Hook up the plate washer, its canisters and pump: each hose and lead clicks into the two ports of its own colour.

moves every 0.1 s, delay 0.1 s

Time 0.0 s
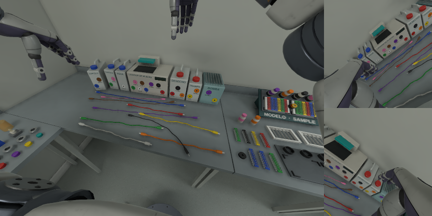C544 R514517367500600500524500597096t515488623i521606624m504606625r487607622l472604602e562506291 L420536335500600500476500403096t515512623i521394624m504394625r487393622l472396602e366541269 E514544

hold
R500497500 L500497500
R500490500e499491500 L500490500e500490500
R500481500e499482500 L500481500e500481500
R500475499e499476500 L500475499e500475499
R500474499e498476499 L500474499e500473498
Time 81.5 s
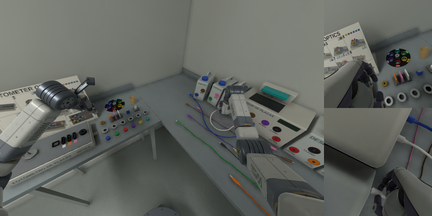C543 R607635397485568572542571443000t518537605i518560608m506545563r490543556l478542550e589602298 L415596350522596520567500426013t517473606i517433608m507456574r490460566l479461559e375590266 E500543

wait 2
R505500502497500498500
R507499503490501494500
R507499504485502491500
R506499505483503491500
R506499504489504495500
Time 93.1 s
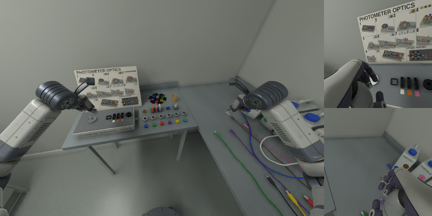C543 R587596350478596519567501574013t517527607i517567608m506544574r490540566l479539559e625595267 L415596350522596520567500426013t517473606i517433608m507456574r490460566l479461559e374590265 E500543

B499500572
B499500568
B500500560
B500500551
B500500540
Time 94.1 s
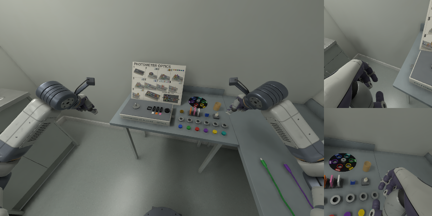C543 R587596350478596519567500574013t517527607i517567608m506544574r490540566l479539559e625595267 L415596350522596520567500426013t517473606i517433608m507456574r490460566l479461559e374590266 E500543

hold
hold
R501500500
R506501499500502500500
R513503498499504500500
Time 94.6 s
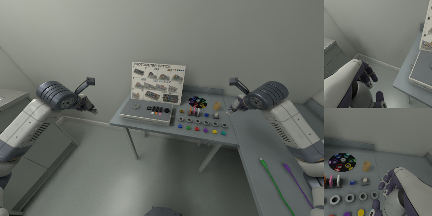C543 R587596350478596519567500574013t517527607i517567608m506544574r490540566l479539559e625595267 L415596350522596520567500426013t517473606i517433608m507456574r490460566l479461559e374590266 E500543

R524505497499508499500
R534507496498511499500
R544509494498515499500
R551511493497517499500
R555512493497518499500
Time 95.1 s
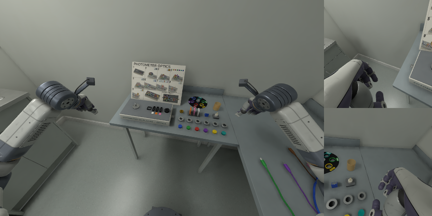C543 R603600348483596520580502561013t517527607i517567608m506544574r490540566l479539559e628593261 L415596350522596520567500426013t517473606i517433608m507456574r490460566l479461559e374590266 E500543

R555512494497518499500
R555512493497519499500
R556511493496519499500e507491489
R556511493496519499500e506491492
R556511493497519499500e505492495
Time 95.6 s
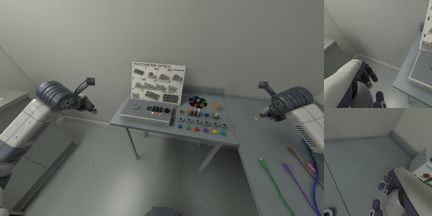C543 R631606345490598519595504532013t517527607i517567608m506544574r490540566l479539559e633590253 L415596350522596520567500426013t517473606i517433608m507456574r490460566l479461559e374590265 E500543

R555512493497519500500
R555512493497518500500
R555512494497518500500
R555513494497518500500
R554516494497519501500
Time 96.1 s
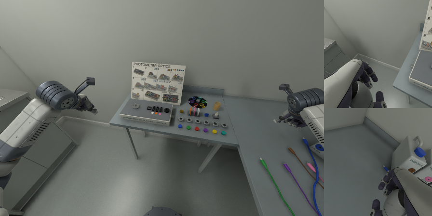C543 R660611341495599516600505500013t517527607i517567608m506544574r490540566l479539559e634587253 L415596350522596520567500426013t517473606i517433608m507456574r490460566l479461559e374590266 E500543

R553519494497519501500
R551522494497518501500
R548525495497517500500
R542526496498515500500
R534525497498512500500
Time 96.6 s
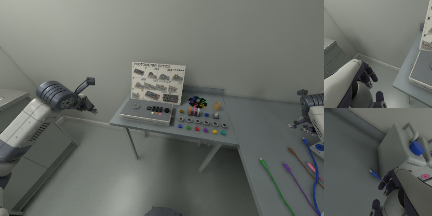C543 R685622338497599512595507469013t517527606i517567608m506544574r490540566l479539559e631587262 L415596350522596520567500426013t517473606i517433608m507456574r490460566l479461559e374590266 E500543

R524518498499508500500
R516512499499505500500
R507506501
R502502501
hold
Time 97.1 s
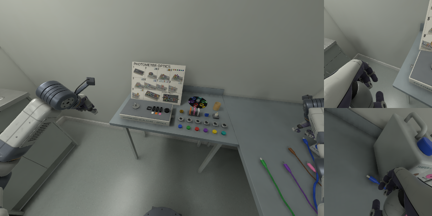C543 R695629337497599510591507459013t517527606i517567608m506544574r490540566l479539559e628585272 L415596350522596520567500426013t517473606i517433608m507456574r490460566l479461559e374590266 E500543

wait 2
Ri503493502
Ri503491504
Ri503502505
Ri501505506
Ri500515506
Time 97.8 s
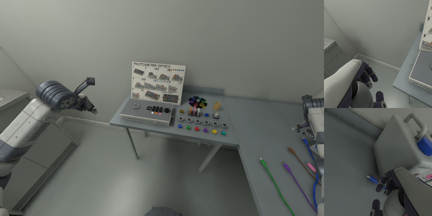C543 R695629337497599511591507459010t517527607i520561612m506544574r490540566l479539559e628585272 L415596350522596520567500426013t517473606i517433608m507456574r490460566l479461559e374590266 E500543

Ri500512505
Ri500511504
Ri500508504
Ri500507503
Ri500507503
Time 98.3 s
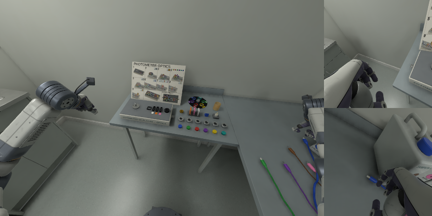C543 R695629337497599511591507459020t517527607i521579620m506544574r490540566l479539559e628585272 L415596350522596520567500426013t517473606i517433608m507456574r490460566l479461559e374590266 E500543

Ri500507502
Ri500507502
Ri500507502
R500501500i500507501
R500502499i500508501
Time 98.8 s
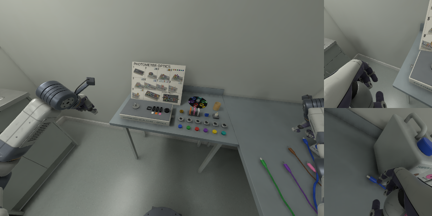C543 R695629337497599511591507459026t517527607i521591624m506544574r490540566l479539559e628585272 L415596350522596520567500426013t517473606i517433608m507456574r490460566l479461559e374590266 E500543

R501503497i501509500
R502504496i501508499
R503506495i501509498
R502507495i500509498
R502507495i500507498
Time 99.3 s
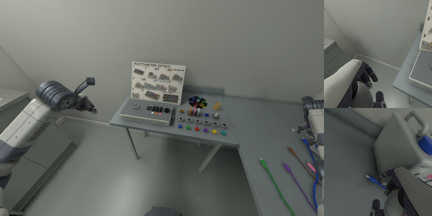C543 R695631335497599511591507459032t517527607i521604624m506544574r490540566l479539559e628586270 L415596350522596520567500426013t517473606i517433608m507456574r490460566l479461559e374590266 E500543

R502507495i500506498
R502509496500501499500
R501512497
R500516499500500500500
R500517499
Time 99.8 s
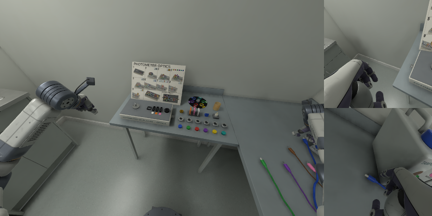C543 R696635333498599511591506459037t517527607i522614621m506544574r490540566l479539559e628587269 L415596350522596520567500426013t517473606i517433608m507456574r490460566l479461559e374590266 E500543

R500514500
R499510500
R495505503
R490502505
R485500507
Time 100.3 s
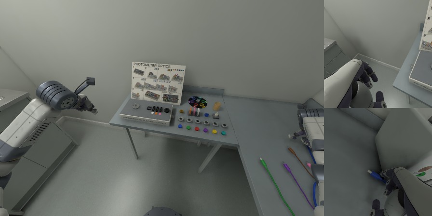C543 R696641333497599511591507459037t517527607i522614621m506544574r490540566l479539559e627589269 L415596350522596520567500426013t517473606i517433608m507456574r490460566l479461559e374590266 E500543

R482500508e500503497
R480500509
R480500509
R480500509
R482500508
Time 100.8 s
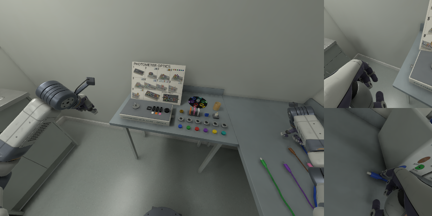C543 R687641338498599511591507459037t517527607i522614621m506544574r490540566l479539559e626591268 L415596350522596520567500426013t517473606i517433608m507456574r490460566l479461559e374590266 E500543

R486496506
R491490504
R496485502
R499484501
R500488500
